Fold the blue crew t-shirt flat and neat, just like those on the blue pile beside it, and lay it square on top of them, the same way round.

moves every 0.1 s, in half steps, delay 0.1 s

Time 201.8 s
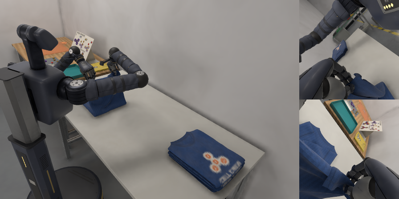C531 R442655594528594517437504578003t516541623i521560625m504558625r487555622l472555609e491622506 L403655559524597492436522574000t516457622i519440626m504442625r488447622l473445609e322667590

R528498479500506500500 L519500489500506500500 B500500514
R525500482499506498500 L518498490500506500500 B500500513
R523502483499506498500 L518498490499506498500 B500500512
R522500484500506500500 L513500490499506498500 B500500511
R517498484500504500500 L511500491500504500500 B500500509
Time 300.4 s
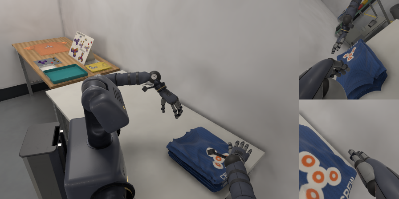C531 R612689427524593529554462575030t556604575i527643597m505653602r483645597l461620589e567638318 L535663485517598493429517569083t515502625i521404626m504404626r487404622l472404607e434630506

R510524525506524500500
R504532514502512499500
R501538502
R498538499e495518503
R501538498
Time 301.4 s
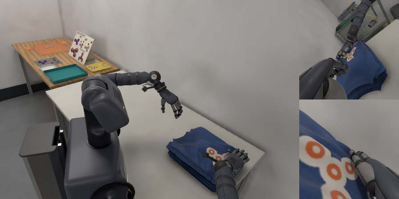C531 R615707432529592528565460564030t556604575i527643597m504653602r483645597l461620589e564656327 L535663485517598493429517569083t515502625i521404626m504404626r487404622l472404607e434630506

hold
hold
R501500498
hold
hold
R502502499
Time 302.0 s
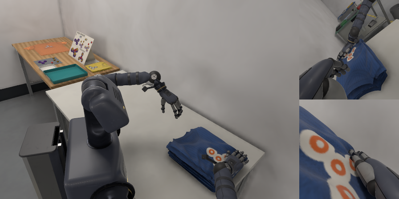C531 R615709432529591528565460564030t556604575i527643597m505654602r483645597l461620589e564657327 L535663485517598493429517569083t515502625i521404626m504404626r487404622l472404607e434630506

hold
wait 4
R500502500
R500506500
R498508499
R498510499
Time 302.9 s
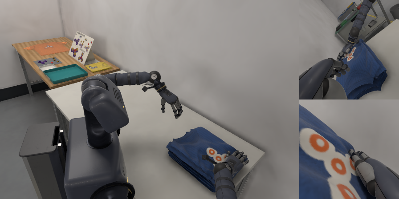C531 R615710432529591528565460564030t556604575i527643597m505654602r483645597l461620589e563658327 L535663485517598493429517569083t515502625i521404626m504404626r487404622l472404607e434630506

R501510498
R501510498
R501512498
R501512498i499499501
Ri499499502r499499502
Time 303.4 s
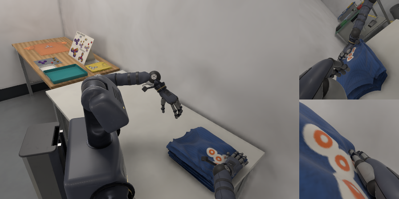C531 R615712432529591528565459564030t556604575i527644595m505654602r483646596l461620589e563660327 L535663485517598493429517569083t515502625i521404626m504404626r487404622l472404607e434630506

R501508498i499498503r499498502
R501508498m499499500
R501510498i500497503r500497503
Rt499500500i500497503
R501510498m500499500r500497503
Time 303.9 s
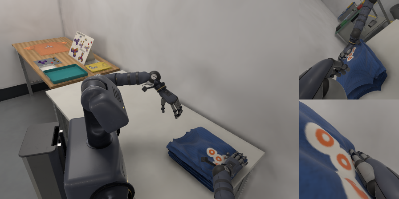C531 R615713432530591529565459564030t556604574i527645595m504653602r482646596l461620589e562660327 L535663485517598493429517569083t515502625i521404626m504404626r487404622l472404607e434630506

Ri500497504
Ri500496504r500497504
Ri500496505m500498502
Rm500498503r500496504
Rt501500501i500496505r500496504
hold
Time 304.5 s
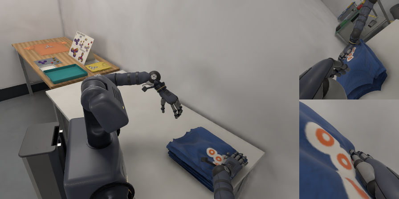C531 R615713432530591529565458564029t555604574i527644596m504652602r482646597l461620589e562661327 L535663485517598493429517569083t515502625i521404626m504404626r487404622l472404607e434630506

Ri500496504m501501500
R499512498t501499500r501497504
Rt500500501i500496504
R501498498r500496505
R501482498i500495505
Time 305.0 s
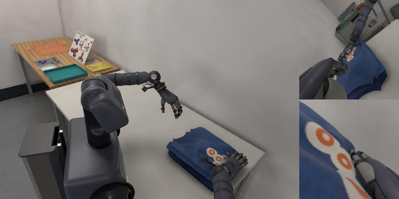C531 R615713432530591529565458564030t556604574i527644596m505653602r483646597l461620589e562661327 L535663485517598493429517569083t515502625i521404626m504404626r487404622l472404607e434630506

R501470498
R501462498m500500499
R500454500i500501499r500501499
R500448500i500503497r500503497
R500448500i500504496r500503496e510462494
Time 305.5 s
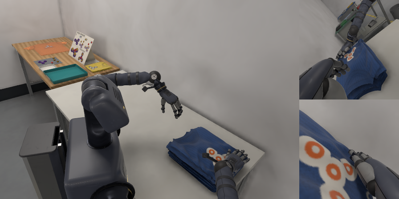C531 R615705432529591528565459564027t556604575i527640601m505653602r482642601l461620588e564655326 L535663485517598493429517569083t515502625i521404626m504404626r487404622l472404607e434630506

R502448501e509460496
R500464500
R500484500
hold
hold
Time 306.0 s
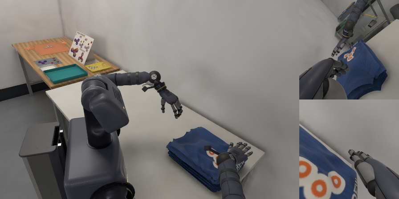C531 R615694432529592528565460564029t556604575i527643597m505653602r482645597l461621588e566648325 L535663485517598493429517569083t515502625i521404626m504404626r487404622l472404607e434630506

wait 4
R498500501
hold
hold
R501500498
R495502505 L492500500t500502500i500499500m500498500r500498500l500498499
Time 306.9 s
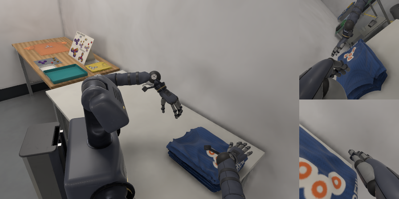C531 R615694432529592528565460564029t556604575i527643597m505653602r482645597l461621588e566648325 L535663485517598493429517569083t515502625i521404626m504404626r487404622l472404607e434630506

R478508521502502499500 L470498504498496499500
R461510537503504497500 L450496509498494499500t500503500i500497500m500497500r500497500l500497498e443464480
R453510541503504497500 L439494510498494501500e439464475
R453512543 L440496508496494501500t500503500i500497500m500497500r500497500l499496498
R455514541502504499500 L442498509496494501500
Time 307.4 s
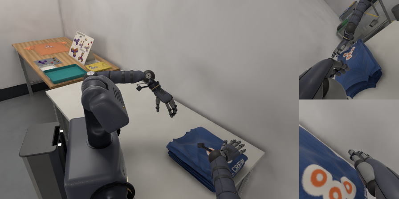C531 R608696439531591529566458562029t556604575i527643597m505653602r482645597l461621588e564652330 L526662486517598492427518566089t515506624i521401625m504401626r487401622l473404606e424623503

R458514540 L443496509498494501500t500503500i500497500m500496500r500497499l499494497
R455512541503504497500e486516542 L442496509498492501500
R461518537 L442496509496492501500t500503499i500497499m500496499r500496500l500495498
R478530521 L442496509496494501500m500498500
R495542505 L442496509497494503500t500503499i500497499m500497500r500497500l500497498
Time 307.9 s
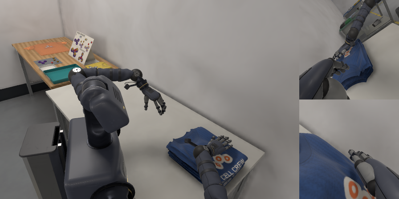C531 R596700450533589530567455559029t556604575i527643597m505653602r482645597l461621588e561658340 L510661489518598490423520560096t515509624i522397625m504397625r487396621l472399604e408615493

R501546498 L444496507497494503500
R501540498 L450496507498494501500l500499500
R498522501 L470498504
L491500502
hold
